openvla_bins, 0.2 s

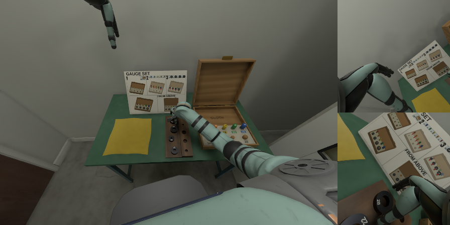R 34 35 767, 0 65 76, -29 -73 62, 74, tips 13 -4 105, 18 81 107, 3 84 105. L -161 -218 333, 0 65 76, 24 74 -63, 81, tips 13 10 103, 18 -89 104, 3 -90 105. Base. Head -14 49. Camera 657, 0 -65 -76

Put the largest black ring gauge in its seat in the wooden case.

128 134 135 128 128 128 177 128 133 128 128 126 128 128 123 128 128 128 128 128 128 128 255 128 128 128 128 128 128 128 128 128 128 128 128 128 128
